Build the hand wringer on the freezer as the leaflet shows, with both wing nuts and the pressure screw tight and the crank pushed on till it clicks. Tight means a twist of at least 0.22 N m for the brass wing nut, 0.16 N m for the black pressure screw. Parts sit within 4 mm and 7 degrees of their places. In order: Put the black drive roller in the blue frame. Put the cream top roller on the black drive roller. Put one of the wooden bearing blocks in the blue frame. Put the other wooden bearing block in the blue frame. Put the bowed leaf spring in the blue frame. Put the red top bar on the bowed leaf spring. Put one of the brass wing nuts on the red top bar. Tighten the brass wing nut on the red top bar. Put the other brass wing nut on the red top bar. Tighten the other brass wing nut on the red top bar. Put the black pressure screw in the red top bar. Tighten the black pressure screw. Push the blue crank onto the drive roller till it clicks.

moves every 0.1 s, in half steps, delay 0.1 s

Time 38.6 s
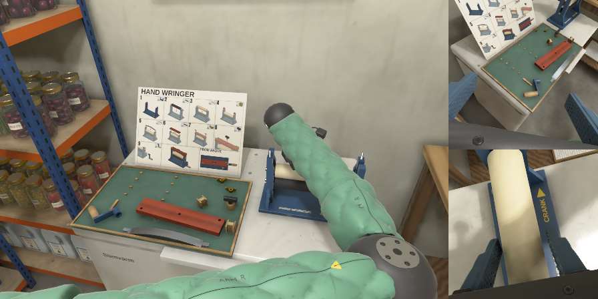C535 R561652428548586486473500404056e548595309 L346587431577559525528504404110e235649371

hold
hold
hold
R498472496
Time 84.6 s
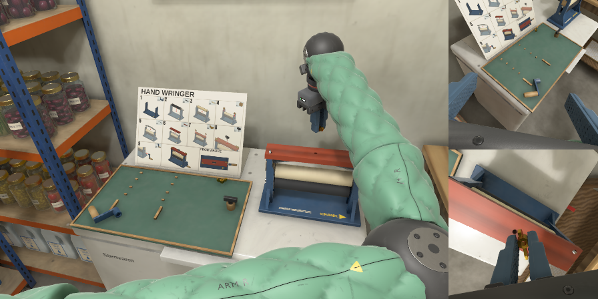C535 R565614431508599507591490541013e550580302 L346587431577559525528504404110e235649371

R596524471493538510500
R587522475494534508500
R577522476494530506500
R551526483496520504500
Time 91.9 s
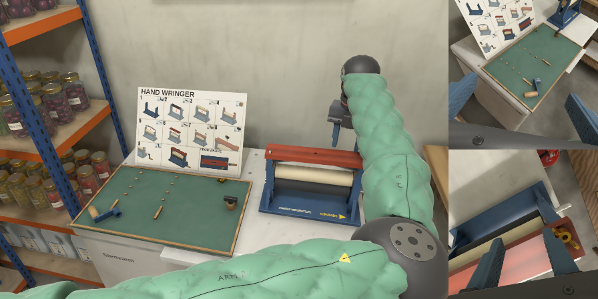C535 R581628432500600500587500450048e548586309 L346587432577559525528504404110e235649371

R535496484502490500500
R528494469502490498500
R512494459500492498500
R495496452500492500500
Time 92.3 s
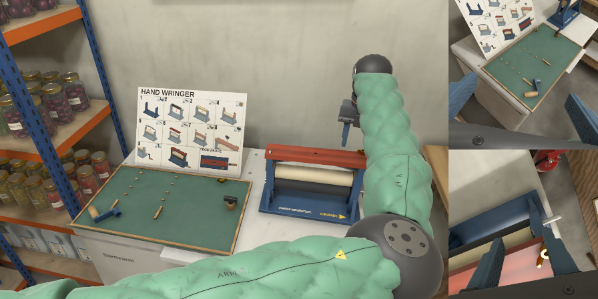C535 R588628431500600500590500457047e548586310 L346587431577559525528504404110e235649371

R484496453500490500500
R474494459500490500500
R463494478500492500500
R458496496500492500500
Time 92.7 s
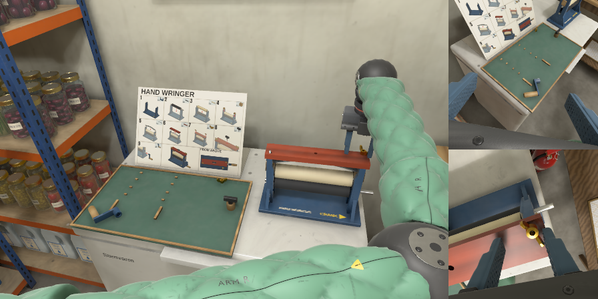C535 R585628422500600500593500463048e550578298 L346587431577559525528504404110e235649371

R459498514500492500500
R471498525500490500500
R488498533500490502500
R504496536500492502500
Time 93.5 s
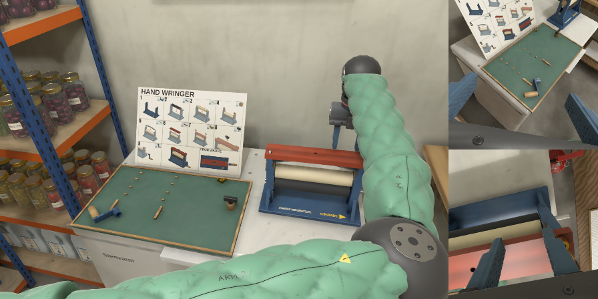C535 R581629432499600500597501475047e549586309 L346587432576559525528504404110e235649371

R530494471500490498500
R518494461500492498500
R506496452500492498500
R500496460500484500500
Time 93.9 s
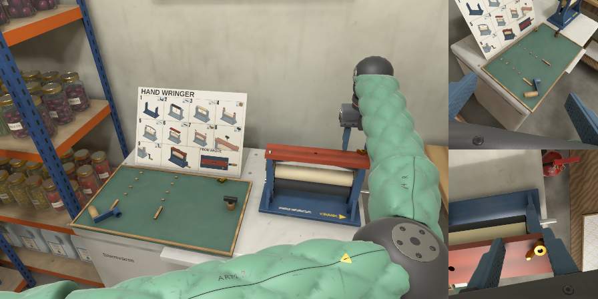C535 R587629427500600500598500482048e550582304 L346587431576559525528504404110e235649371

R505494478500474500500
R510496499500466500491
R514496507500462500500
R510498507500468500500
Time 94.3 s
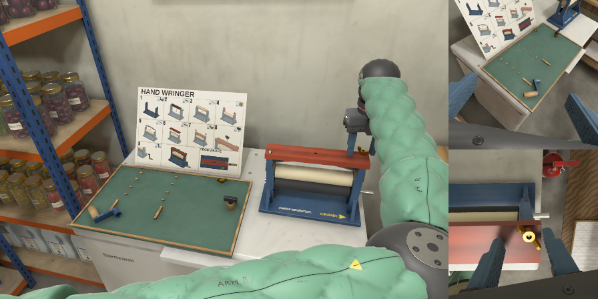C535 R589628424500600500600500501046e550581303 L346587431577559525528504404110e235649371

hold
hold
hold
R498494496500500500461
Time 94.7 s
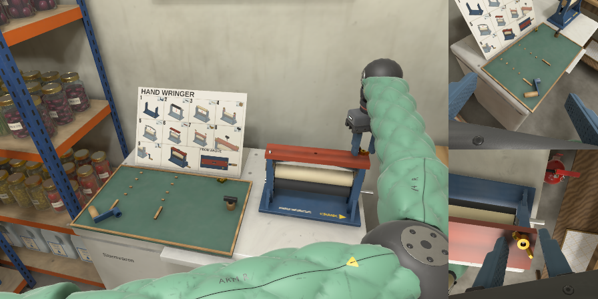C535 R590629425500600500599500512039e550582304 L346587432577559525528504404110e235649371

hold
hold
hold
hold
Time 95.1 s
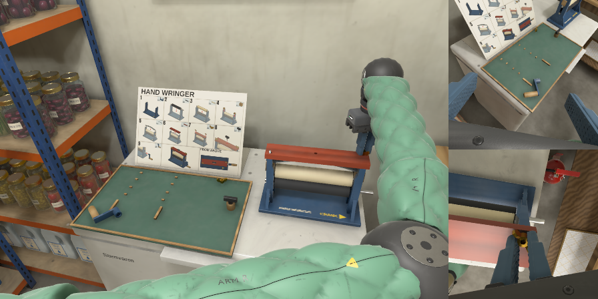C535 R590628424500600500599500512012e550582304 L346587431577559525528504404110e235649371

hold
R498498498502542500500
R498498498502584500500
R498498498500602500500
R498498498500606500500
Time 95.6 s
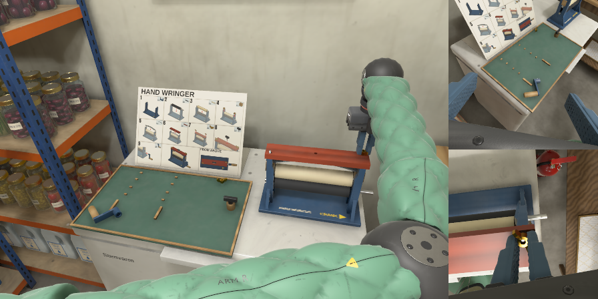C535 R590628424500600500594500467012e550582304 L346587431577559525528504404110e235649371

R498498498500608500500
R498498498500606498500
R498498498500606498500
R498498498500602500500
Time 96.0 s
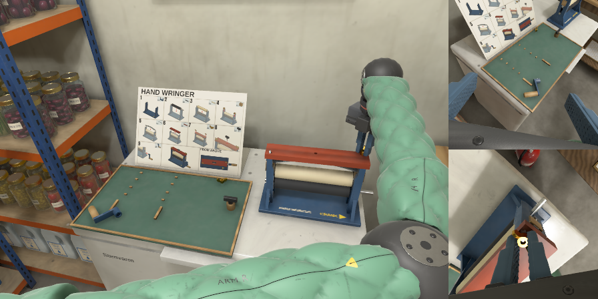C535 R590628424500600500546500411012e550582304 L346587431577559525528504404110e235649371

R498498498500564500500
R498498498500530500500
hold
hold
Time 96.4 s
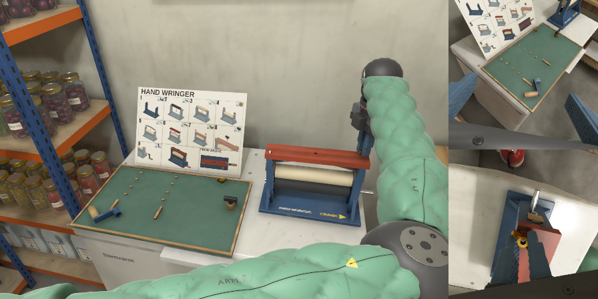C535 R590628424500600500521500402012e550582304 L346587431577559525528504404110e235649371

R498498496500506498518
hold
R498498496500504500500
hold
hold
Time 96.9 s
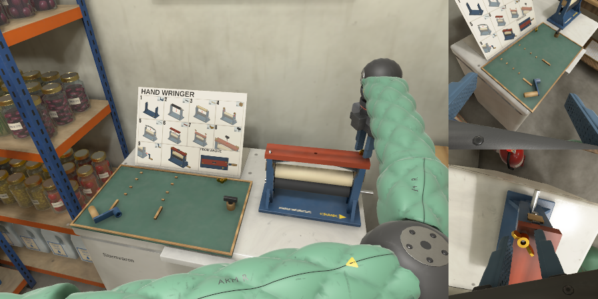C535 R590629424500600500520500402030e550582304 L346587432577559525528504404110e235649371

hold
hold
hold
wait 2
R496472496
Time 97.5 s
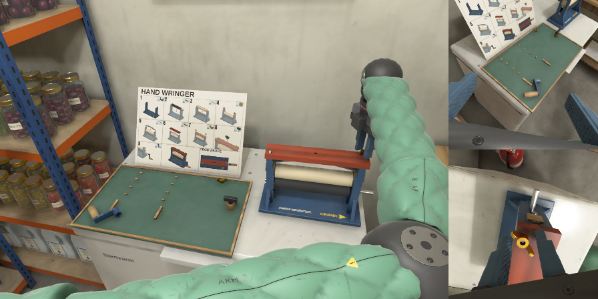C535 R590629424500600500519500402030e550582304 L346587431577559525528504404110e235649371

R490450499502500498500
R463442510510502493500
R431450522519504487497
R406460531525504483500
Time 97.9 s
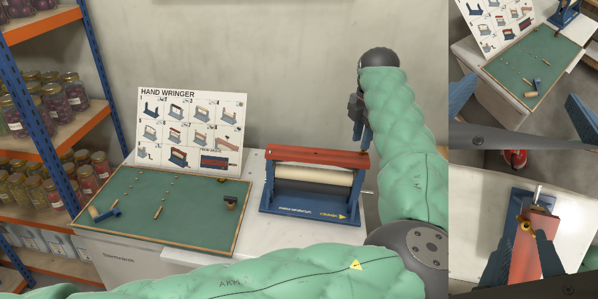C535 R586621426503600504518503402030e550581303 L346587432576559525528504404110e235649371

R398470537527504483500
R392476540529504483500
R394478541529504483497e502508504
R392478540525504483500
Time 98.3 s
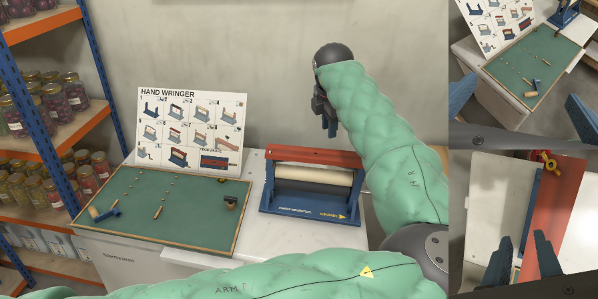C535 R565615434517596522517519403024e550575296 L346587431577559525528504404110e235649371

R390478540521504487500
R392482536514504493500
R390486534510504497496
R390488530502504502500e488554577
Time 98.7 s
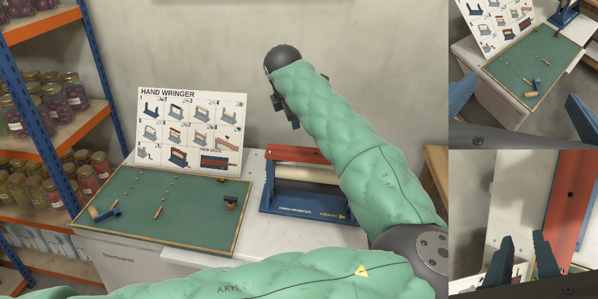C535 R543612443525591533516530406020e550578299 L346587431577559525528504404110e235649371

R386490530496504508500e481558593
R386494530487504513500e472564607
R384500528483504517500e466564612
R384512528479504519500e458564616
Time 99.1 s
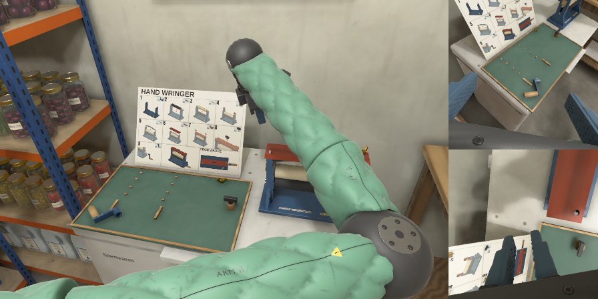C535 R517611450519595526510525404020e546591320 L346587431576559525528504404110e235649371

R391524524477504521497e456554606
R399548521477504519500e457552592
R415568516481504515500
R435590511485502511500
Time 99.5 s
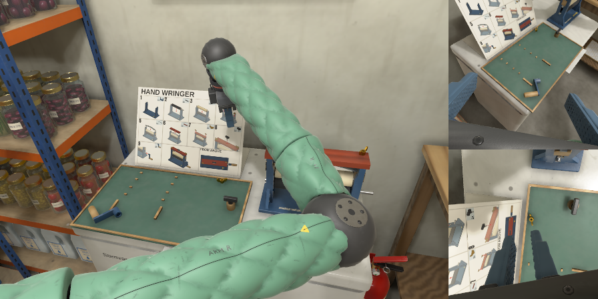C535 R496621456507599511505511401017e538600336 L346587432577559525528504404110e235649371

R454600508489502509500
R466608504492502506500
R476608503492502504500
R480604501494500504500
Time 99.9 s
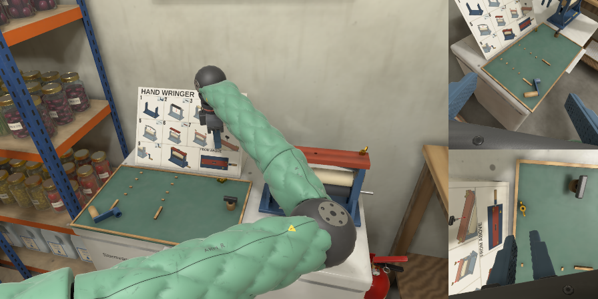C535 R489643457502600503503503400017e535608340 L346587431576559525528504404110e235649371

R482596501494500504497
R486574499496500502497
R488552499
R492524500500500500500
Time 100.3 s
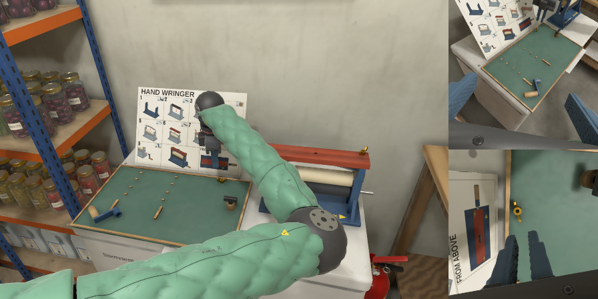C535 R486660458500600500503500400014e534614340 L346587432577559525528504404110e235649371

hold
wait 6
R500496498
hold
hold
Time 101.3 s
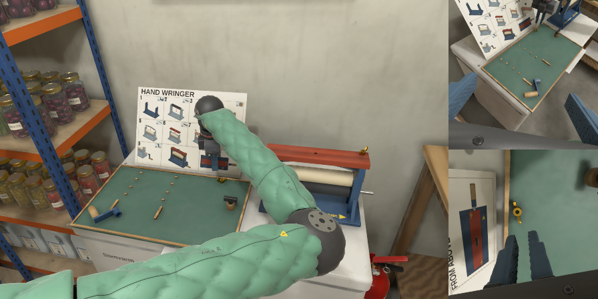C535 R486661458500600500503500400014e533614341 L346587431577559525528504404110e235649371

R498496498
hold
R498498498
R498510498
R498526500
R498540500500498500500
R500544500
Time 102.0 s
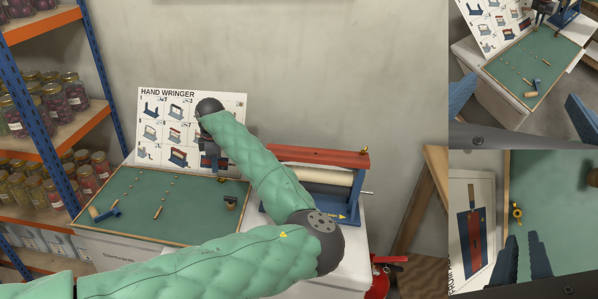C535 R486665458500600500503500400014e533616341 L346587431577559525528504404110e235649371

R500542500
R498540498
R496534498
R498524498
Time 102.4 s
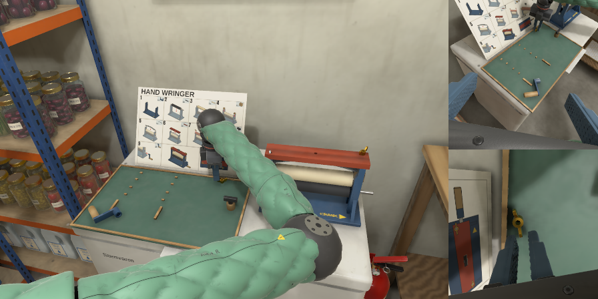C535 R486675459500600500504500400014e532619340 L346587431577559525528504404110e235649371

R498514498
hold
hold
R498494498500500500486
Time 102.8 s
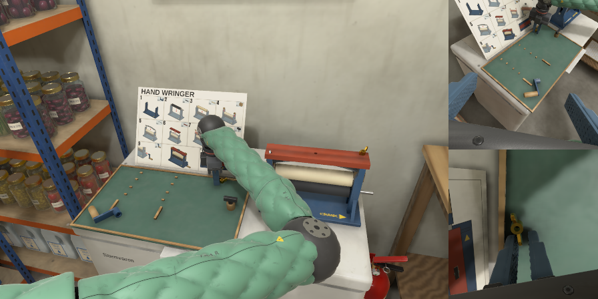C535 R486678459500600500504500400014e532619340 L346587431577559525528504404110e235649371

hold
hold
hold
hold
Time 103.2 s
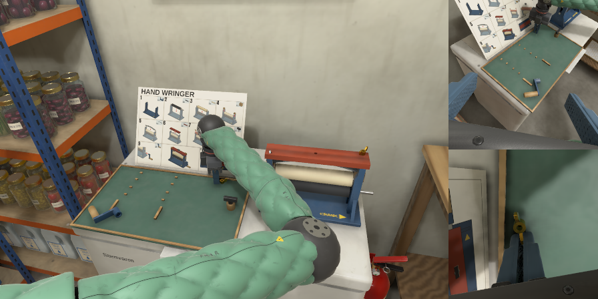C535 R486678459500600500504500400003e532619340 L346587431577559525528504404110e235649371

hold
R500476498
R502452496502498500500
R511428491504494498500
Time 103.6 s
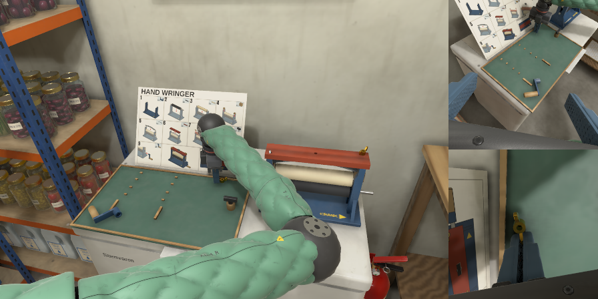C535 R486675459500600500504500400003e532619340 L346587432577559525528504404110e235649371

R521416481504490496500
R538408472506486492500
R548408464511480491500
R556408461513478491500
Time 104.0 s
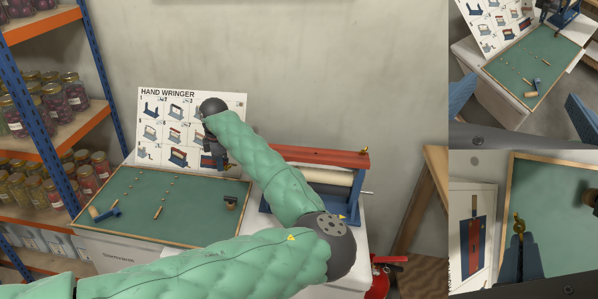C535 R493657454505600506515505401003e538609333 L346587431577559525528504404110e236649371

R556410461513478491500
R554408463511478489500
R552410463511476489500
R554414459506476492500
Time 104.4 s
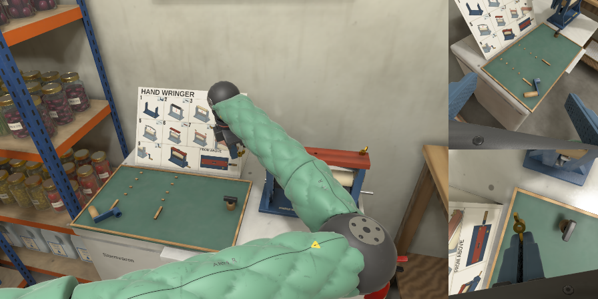C535 R503641447510599514529511405003e544599323 L346587431577559525528504404110e235649371

R558418455502476496500
R559428451492474504500
R557446447482474509500
R553462451477476511500
